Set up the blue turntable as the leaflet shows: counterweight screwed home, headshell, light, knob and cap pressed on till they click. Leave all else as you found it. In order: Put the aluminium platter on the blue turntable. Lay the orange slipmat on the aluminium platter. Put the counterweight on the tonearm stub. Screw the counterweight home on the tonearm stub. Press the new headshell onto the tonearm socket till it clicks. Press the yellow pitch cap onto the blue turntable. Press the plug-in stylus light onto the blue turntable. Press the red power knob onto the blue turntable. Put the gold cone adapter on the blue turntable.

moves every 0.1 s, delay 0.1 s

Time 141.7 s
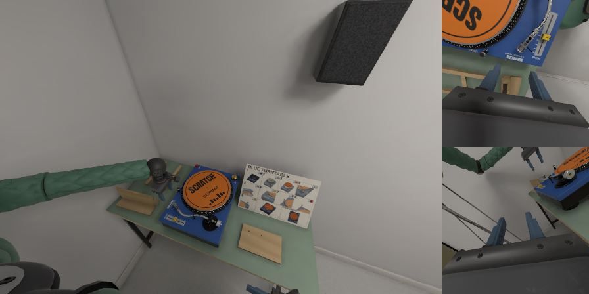C539 R523684267408500539535543583042e612648131 L427682365500600500467500406059e326595298 E509539

hold
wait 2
L501498498
L503498498
hold
hold
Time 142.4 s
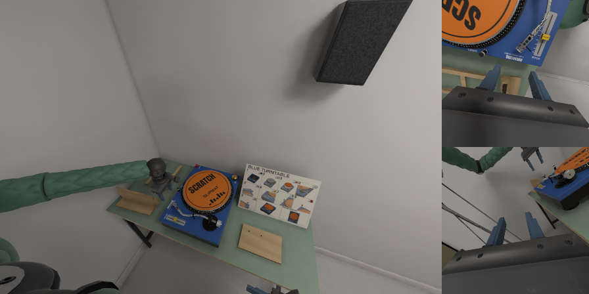C539 R523684267408500539535543583042e612648131 L428682365500600500467500406059e326595298 E509539

hold
hold
hold
hold
hold
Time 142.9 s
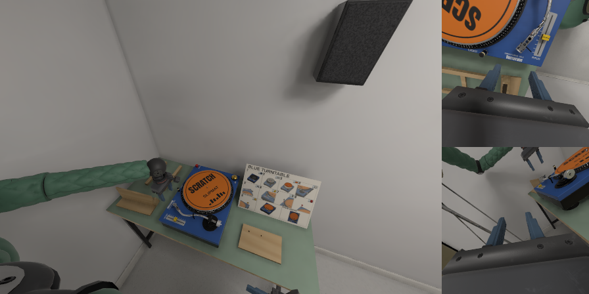C539 R523684267408500539535543583042e612648131 L428682365500600500467500406059e326595298 E509539

hold
hold
hold
hold
hold
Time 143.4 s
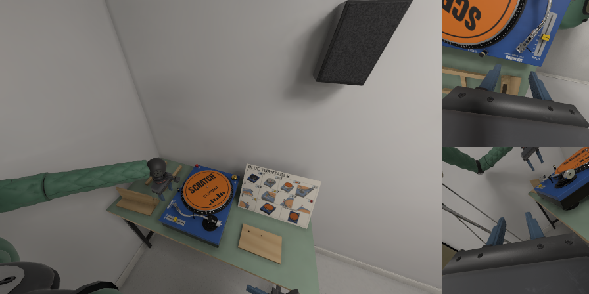C539 R523684267408500539535543583042e612648131 L428682365500600500467500406059e326595298 E509539

done
